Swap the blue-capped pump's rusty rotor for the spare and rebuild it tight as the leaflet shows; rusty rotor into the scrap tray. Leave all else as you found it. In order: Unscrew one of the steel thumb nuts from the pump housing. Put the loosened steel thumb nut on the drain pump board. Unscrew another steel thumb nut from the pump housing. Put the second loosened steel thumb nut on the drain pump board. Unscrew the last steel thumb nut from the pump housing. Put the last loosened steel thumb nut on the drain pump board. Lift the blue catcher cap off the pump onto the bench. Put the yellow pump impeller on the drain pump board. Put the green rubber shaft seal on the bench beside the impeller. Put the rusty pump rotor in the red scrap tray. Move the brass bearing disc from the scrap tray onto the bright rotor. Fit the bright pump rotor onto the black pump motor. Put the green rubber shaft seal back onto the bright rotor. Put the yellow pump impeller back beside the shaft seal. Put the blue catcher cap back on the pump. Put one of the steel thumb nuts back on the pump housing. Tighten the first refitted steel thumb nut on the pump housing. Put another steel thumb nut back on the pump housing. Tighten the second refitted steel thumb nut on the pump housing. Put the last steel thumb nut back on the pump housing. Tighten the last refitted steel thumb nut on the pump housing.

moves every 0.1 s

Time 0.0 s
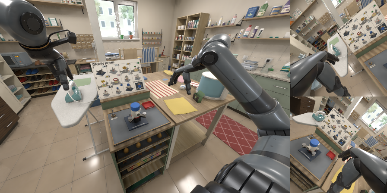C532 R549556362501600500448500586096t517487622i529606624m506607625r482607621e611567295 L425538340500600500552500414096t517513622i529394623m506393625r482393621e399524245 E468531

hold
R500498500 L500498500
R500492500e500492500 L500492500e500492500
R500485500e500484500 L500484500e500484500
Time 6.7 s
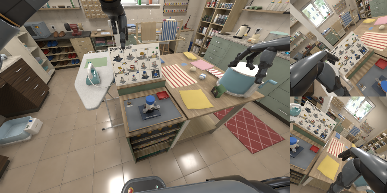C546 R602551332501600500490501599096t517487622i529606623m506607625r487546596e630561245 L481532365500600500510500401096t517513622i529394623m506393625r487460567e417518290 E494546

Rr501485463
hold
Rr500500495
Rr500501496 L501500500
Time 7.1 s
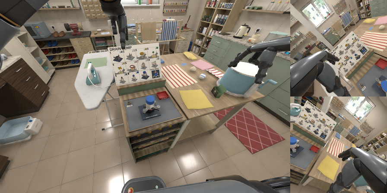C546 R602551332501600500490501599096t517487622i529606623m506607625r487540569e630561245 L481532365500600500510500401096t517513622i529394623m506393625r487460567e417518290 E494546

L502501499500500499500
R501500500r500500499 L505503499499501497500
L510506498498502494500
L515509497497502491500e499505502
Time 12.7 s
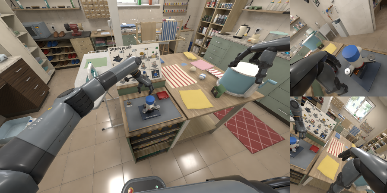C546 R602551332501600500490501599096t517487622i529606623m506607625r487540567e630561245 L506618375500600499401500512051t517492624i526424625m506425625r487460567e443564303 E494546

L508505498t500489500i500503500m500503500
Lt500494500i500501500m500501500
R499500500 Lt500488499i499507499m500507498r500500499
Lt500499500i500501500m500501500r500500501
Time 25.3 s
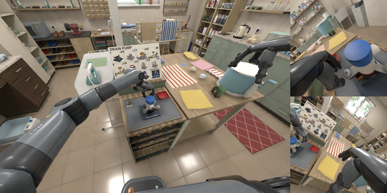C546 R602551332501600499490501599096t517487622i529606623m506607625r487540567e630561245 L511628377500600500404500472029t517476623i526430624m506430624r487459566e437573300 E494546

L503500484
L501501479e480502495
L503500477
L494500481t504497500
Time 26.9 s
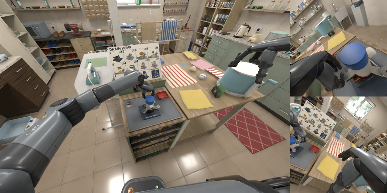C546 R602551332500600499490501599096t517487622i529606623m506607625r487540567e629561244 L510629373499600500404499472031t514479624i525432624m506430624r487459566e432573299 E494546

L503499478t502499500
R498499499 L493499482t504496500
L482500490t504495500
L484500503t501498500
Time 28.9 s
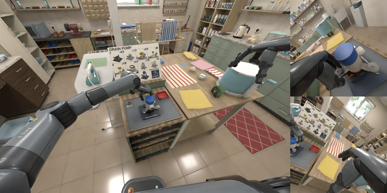C546 R602551332501600500490500599096t517487622i529606623m506607625r487540567e630561245 L506629371500600500404500472031t518476624i526428625m506428625r487459566e426574297 E494546

R498500501 L490501518m500505499
R498500501 L485500514i500504499m500501499
L487500508i499506499
L508500507i499508499m500499500
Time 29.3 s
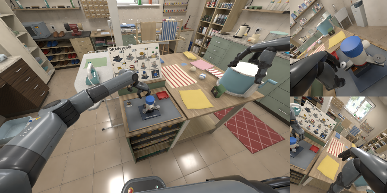C546 R602551332501600499490501599096t517487622i529606623m506607625r487540567e630561245 L502629376500600500404500472031t517476624i526427625m506431624r487459566e428573298 E494546

L530500506i499508499
R501500499 L527499496i500503499
R504501499 L512499486i500499500
L503500480i500497500e481502495
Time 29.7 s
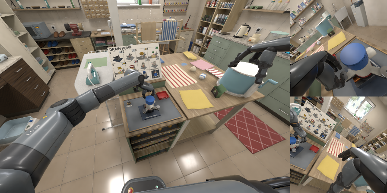C546 R602551332500600499490501599096t517487622i529606623m506607625r487540567e629561244 L510629373499600500404499472032t514479624i525432624m506430625r487459566e433573299 E494546

L503500478e483501495
L493500483t504496499e481501494
L482499490t503495499
L483500503t501498500
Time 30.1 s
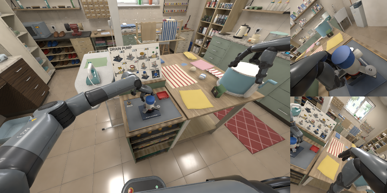C546 R602551332501600500490501599096t517487622i529606623m506607625r487540567e630561245 L507628367500600500404500472032t517476623i526430624m506425626r487459566e424573297 E494546

L491501514
L492501519t499501500m500506498
R498500501 L490500518m500506499
R498500501 L485500514i500504500m500502500
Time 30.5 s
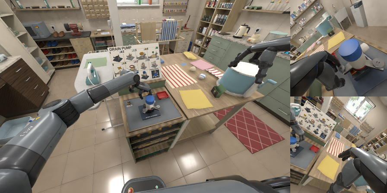C546 R602551332501600500490501599096t517487622i529606623m506607625r487540567e630561245 L504628374500600500404500472032t517476623i526425625m506431624r487459566e428573298 E494546

L485500508i499507499m500499500
L497500508i499508499
L511500508i499508499m500499500
L513500505i500502500
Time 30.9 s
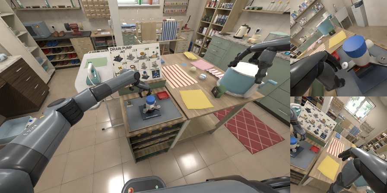C546 R602550332501600500490501599096t517487622i529606623m506607625r487540567e631561245 L505628377500600499404500472029t516477623i525432624m506430624r487459566e432572299 E494546

R503500499 L508500502i500499500
Li500498500
Li500498500
hold
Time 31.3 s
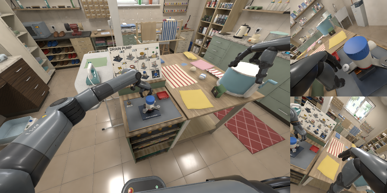C546 R602550332501600500490501599096t517487622i529606623m506607625r487540567e630561245 L506629378500600500404500472030t516477623i526430624m506430624r487459566e434572299 E494546

hold
L511499500
L520499498
L515499490
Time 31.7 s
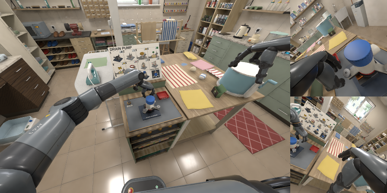C546 R602551332501600499490501599096t517487622i529606623m506607625r487540567e630561245 L511628377500600500404500472030t516477623i526430624m506430624r487459566e436572300 E494546

L503499483
L500500479t501500500e480502495
R497499499 L503500478
R500500499 L494499483t503497500
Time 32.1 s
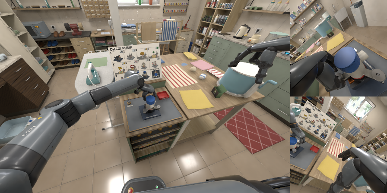C546 R602550332501600500490501599096t517487622i529606623m506607625r487540567e631561245 L512628369500600500404500472032t517478623i526430624m506430624r487459566e430573298 E494546

L481500491t502496500
L483501503t500499500
L491501514
R498499501 L491501518m500505499
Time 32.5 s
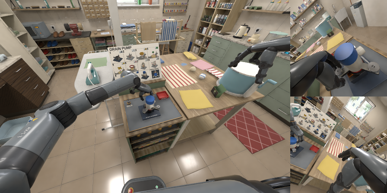C546 R602551332501600500490501599096t517487622i529606623m506607625r487540567e630562245 L506628371500600500404500472032t517476623i526427625m506428625r487459566e426573297 E494546

L490501517m500505499
L486501513m500501500
R498500500 L486501507i499507499
L497500507i499508499
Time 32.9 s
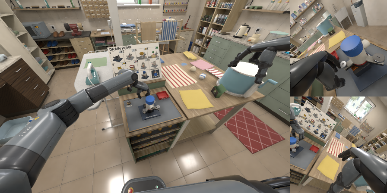C546 R602551332501600499490501599096t517487622i529606623m506607625r487540567e630561245 L501628375500600500404500472030t517476623i526429624m506431625r487459566e428573297 E494546

L513500506i499506499
L518500496i500501500
R504500500 L516501485501504501500i500498500
R502500499 L508501484500521501500i500498501
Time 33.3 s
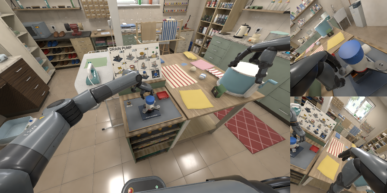C546 R602551332500600499490501599096t517487622i529606623m506607625r487540567e630561245 L508629373499600500402499478029t517476623i526431624m506430625r487459566e430573298 E494546

L502500490500538500500t500499500i500500501m500502500
L502499495500532499500t500493500i499506500m500507500
L502500498499514499500t500491500i499508500m500508500
Lt500495499i500503499m500502499
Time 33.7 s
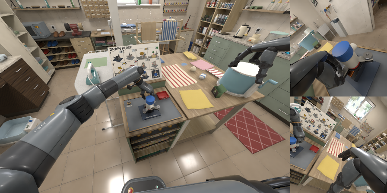C546 R602551332501600499490501599096t517487622i529606623m506607625r487540567e630561244 L508629371500600500401500513019t517471624i525435625m506437625r487459566e441571301 E494546

R499499499 L499499499t501492498i500504499m500502499r500500497
Lt501489497i500506498m500503498
L500500500500499500500t501489497r500500497
L500500500500485501500i499507498m500505498r500500497e479500497
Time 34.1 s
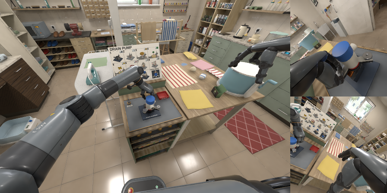C546 R602551332501600499490501599096t517487622i529606623m506607625r487540567e630561245 L509629371500600500400500510017t517469623i525435625m506438623r487459563e442571301 E494546

L500500500501466501500t501492498m500504499r500500497
L499500499501456500500m500502500
L500500498500455499500t503490497i499507498m500502499r500500497e470520484
L501500498500457499500t505488497i499508498m500504498e484531482
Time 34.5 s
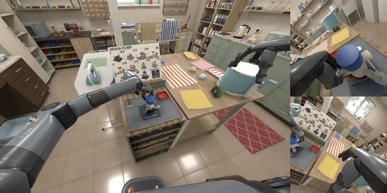C546 R603550332501600499490501599096t517487622i529606623m506607625r487540567e631561245 L509629370499600499414499449016t514469623i525436624m506437624r487459560e426575296 E494546

R500500500 L501497499501472499500t506487497m500506498r500499497
L500495501
Lm500507497
L499496501500499500500t504487496r500499499
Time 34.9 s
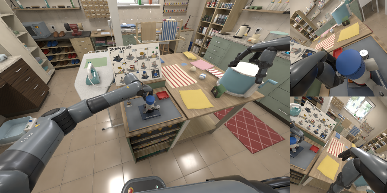C546 R602551332501600499490501599096t517487622i529606623m506607625r487540567e630561245 L508628370500600500423500436016t516469623i525437624m506438624r487458557e424580293 E494546

hold
Lt502489497i500506499m500504499r500499499
Lt501492498i500505499m500503499
hold
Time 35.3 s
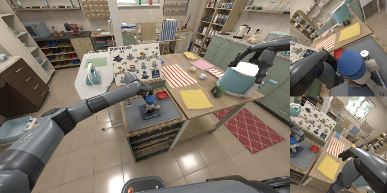C546 R602551332501600500490501599096t517487622i529606623m506607625r487540567e630561245 L508627371500600500424500435016t518469623i525436625m506437624r486457556e424580294 E494546

hold
L500497500
L500493500
L500486500
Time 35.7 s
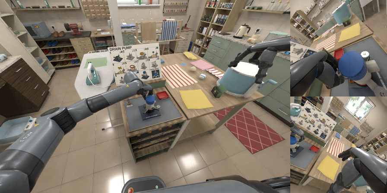C546 R602551332501600500490501599096t517487622i529606623m506607625r487540567e630561245 L508626371500600500424500435016t518469623i525436625m506438624r486457556e424579294 E494546

L499480500
L494484498500496500500
L487494494500491500500
L475507489500484500500
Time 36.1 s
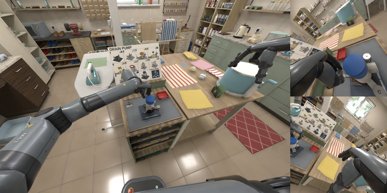C546 R602551332501600499490501599096t517487622i529606623m506607625r487540567e630561245 L504621369500600500430500428016t518469623i525436625m506438624r486457556e420578293 E494546

L464517484500477500500t500490497i500506498m500504498
L462526483500476500500t500488497i499507498m500505498
L466533485500478500500t500487496i499508498
L471537487500480500500t501487496m500506498
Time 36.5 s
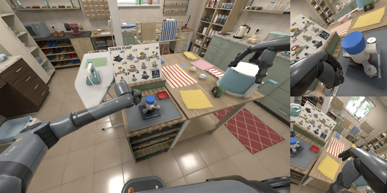C546 R602550332501600500490501599096t517487622i529606623m506607625r487540567e631561245 L489633363500600500459500409016t517469623i525436625m506437624r486457556e410587282 E494546

R501500500 L474537488500482500500
L480530491500486501500t502489497i500507498m500505498
L487520495500492501500t501492498i500505498m500504498
L494514498
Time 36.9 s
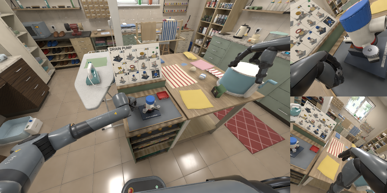C546 R602550332501600500490501599096t517487622i529606623m506607625r487540567e630561245 L481644359500600500476500403016t517469623i525436625m506437624r486457556e408594275 E494546

L498513499500499500500
L501510500
L500507500
L500503499
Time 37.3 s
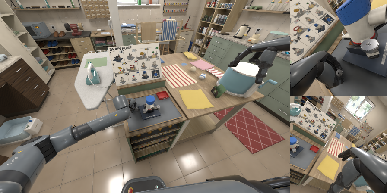C546 R602550332501600500490501599096t517487622i529606623m506607625r487540567e630561245 L481648360500600500476500403016t517469623i525436624m506437624r486457556e408595274 E494546

Lt502490497i500506498
Lt502489497i499507498m500505498
Lt502487496i499508498m500506498
Lt501490497i500506498m500505498
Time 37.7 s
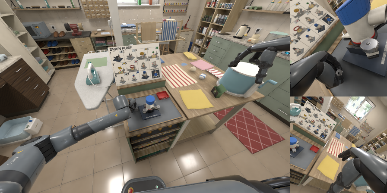C546 R602550332501600500490501599096t517487622i529606623m506607625r487540567e630561245 L481648360500600500476500403016t517469623i525436624m506437624r486457556e408595274 E494546

Lt500496499i500502499m500502499
Lt500501500i500499500m500499500
Lt500502500i500499500m500499500
Lt500503500i500498500m500498500
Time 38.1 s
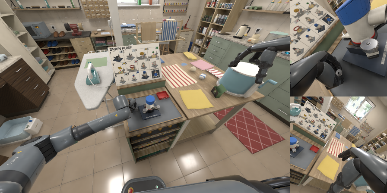C546 R602551332501600500490501599096t517487622i529606623m506607625r487540567e630561245 L481648360500600500476500403018t517470623i525435624m506436624r486457556e408595274 E494546

Lt500503500i500497500m500498500
Lt500507500i501494500m500494500r500500501
Lt500509501i501493501m500493501r500501505
Lt500509501i501492501
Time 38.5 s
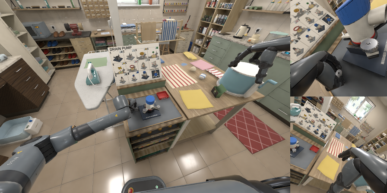C546 R602550332501600500490501599096t517487622i529606623m506607625r487540567e630561245 L481648360500600500476500403029t517475623i526431624m506429624r487458559e408596274 E494546

Lt500508501i501493501m500498500r500501505
Lt500506501r500501505
Lr500501505
Lr500501504
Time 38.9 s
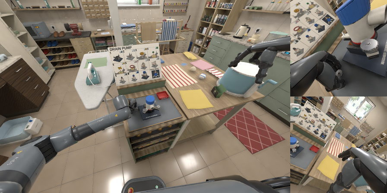C546 R602550332501600500490501599096t517487622i529606623m506607625r487540567e630561245 L481648360500600500476500403036t517480624i526426625m506429624r487459565e408595273 E494546

hold
Lt500499500i500500499
Lt501495500i500502500m500502500
L500495499m500501500
L500487500t500498499m500499500
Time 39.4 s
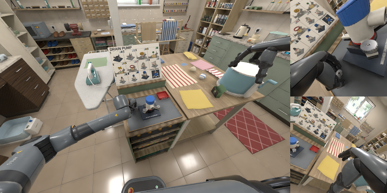C546 R602550332501600500490501599096t517487622i529606623m506607625r487540567e630561245 L481646359500600500476500403031t517476624i526427625m506430624r487460567e408595274 E494546

L503479499500497500500t500503500m500497501e497492505
L507476495500494500500
L516473488500488500500
L525471482500481500500
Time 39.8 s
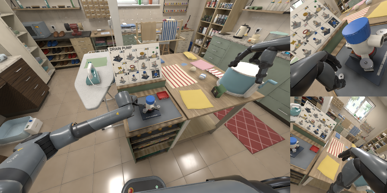C546 R602550332501600499490501599096t517487622i529606623m506607625r487540567e630561245 L486635356501600500490500401036t517479624i526427625m506427625r487460567e409594276 E494546

L530470479500478501500
L532469478500476501500
L531470479500476501500
L529472480500478500500
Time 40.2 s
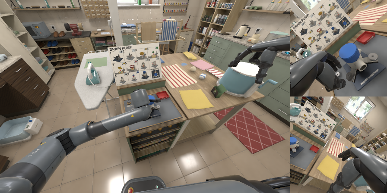C546 R602550332501600499490501599096t517487622i529606623m506607625r487540567e630561245 L499622346500600501524500403036t517479624i526427625m506427625r487460567e423597282 E494546

L521479485500484500500
L512488490499491501500
L504495496499496501500e508497505
L501499499
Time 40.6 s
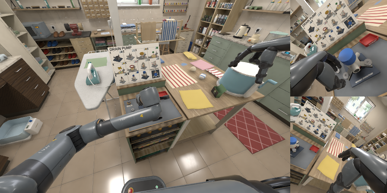C546 R602550332501600500490501599096t517487622i529606623m506607625r487540567e630561245 L503618343500600500536500407036t517479624i526427625m506427625r487460567e432598285 E494546

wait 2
R500500500
hold
R500500500
L500505502
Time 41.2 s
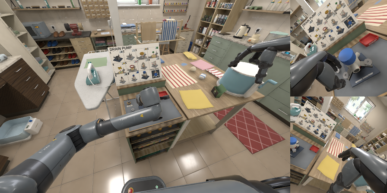C546 R602551332501600500490501599096t517487622i529606623m506607625r487540567e630561245 L503618343500600500536500407036t517479624i526427625m506427625r487460567e432597285 E494546

L501511503t500497500i500503500m500503500
L501515504t500493499i500503499m500504499
L501518504t500498500i500502500m500502500
L500517502500499500500t500499500m500501500
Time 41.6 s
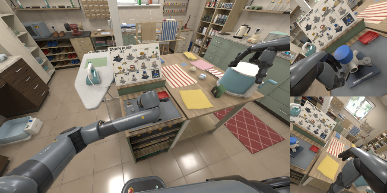C546 R602551332501600500490501599096t517487622i529606623m506607625r487540567e630561245 L504625345500600500536500407029t517475623i526430624m506430625r487460567e432599284 E494546

L500513500
L500509500
L500506500
hold
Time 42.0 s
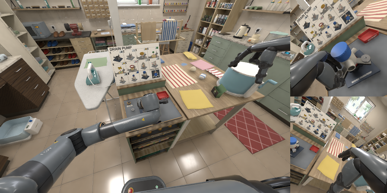C546 R602551332501600500490501599096t517487622i529606623m506607625r487540567e630561245 L504629345500600500537500407030t517476624i526430625m506430625r487460567e433600283 E494546

hold
Lt500498500i500503500m500503500
Lt500495500i499505500m500506500
Li499506500
Lt500496500i499506500m500506500
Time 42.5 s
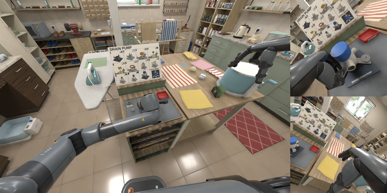C546 R602551332501600500490501599096t517487622i529606623m506607625r487540567e630561245 L504629345500600500537500407022t517473624i525434625m506435625r487460567e432600283 E494546

Lt500499499i500501499m500501499
Lt500491498i500503499m500504498r500500499
Lt501484495i500506497m500507496r500500497
Lt502482495i499508498m500508497
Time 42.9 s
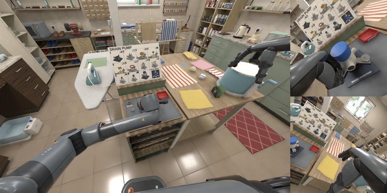C546 R602551332501600500490501599096t517487622i529606623m506607625r487540567e630561245 L504629345500600500537500407017t517470623i525437624m506437624r487460565e432600283 E494546

Lt502481494i499508498m500508497r500500497
Lr500500497
Lt502480493i499509497m500510496r500500497
Lt502479493i499510497m500511496r500500497
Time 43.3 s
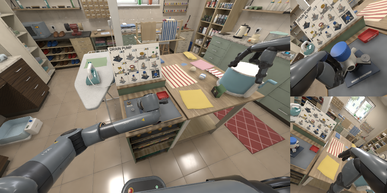C546 R602551332501600500490501599096t517487622i529606623m506607625r487540567e630561245 L504629345500600500537500407016t517470623i525438624m506438624r487460561e432600283 E494546

Lt502476491i499511496m500512495r500500497
Lt502475491i499512496
Lr500499498
L499500500500499500500r500499498
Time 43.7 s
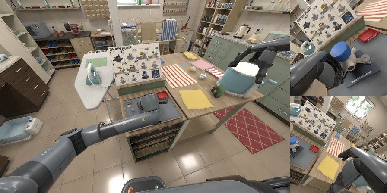C546 R602551332501600500490501599096t517487622i529606623m506607625r487540567e630561245 L504629345500600500537500407015t517470623i525439624m506438624r487459558e432600283 E494546

L499500500500493500500
L499500499500486500500
L499500499500483500500r500499499e515501502
L499500499500482500500
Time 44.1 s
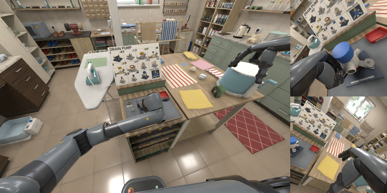C546 R602551332501600499490501599096t517487622i529606623m506607625r487540567e630561245 L504629345500600500555500417015t516470623i525439624m506438624r487458557e437601283 E494546

L500499498500482500500e511490510
L500499498500480500500e496460531
L500500499500473500500e497433545
L499500500500465500500e510430540
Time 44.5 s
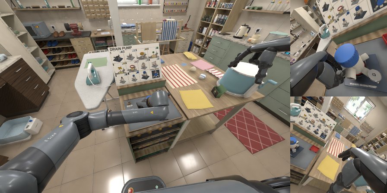C546 R602551332501600500490501599096t517487622i529606623m506607625r487540567e631562245 L504629344500600501581500442015t516469623i525438624m506437624r486458556e439586294 E494546

L499499500500467500500e518448525
L499499500499482500500
L499499500499495500500
L498499499
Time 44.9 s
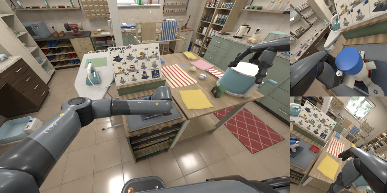C546 R602551332501600499490501599096t517487622i529606623m506607625r487540567e630561245 L504629344500600500593500462015t516469623i525438624m506437624r486458556e444573300 E494546

L499499499t505476491m500513495r500499500
hold
hold
Lt502485495i499507498m500508497
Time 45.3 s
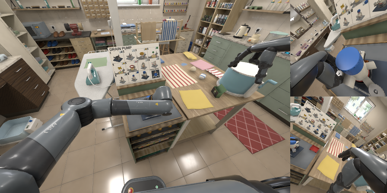C546 R602551332501600499490501599096t517487622i529606623m506607625r487540567e630562245 L504629344500600500593500462015t517469623i525438624m506438624r486457556e444573300 E494546

L499499500t500497500i500501500m500501500
Lt499501500i500499500m500499500r500501500
Lt499501500i500498500m500498500
Lt500501499m500497499
Lt500501500i500497500m500497500
Lt500504500i500495500m500495500r500501503
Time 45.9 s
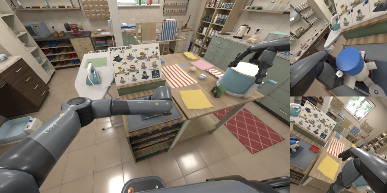C546 R602551332501600500490501599096t517487622i529606623m506607625r487540567e630562245 L504629344500600500593500462022t517473623i525435624m506434624r486458557e444573300 E494546

Lt500505500r500501505
Lt500504500i500496500m500497500r500501505
Lt500501500r500501506
L498500495500506500500r500501505e491491502
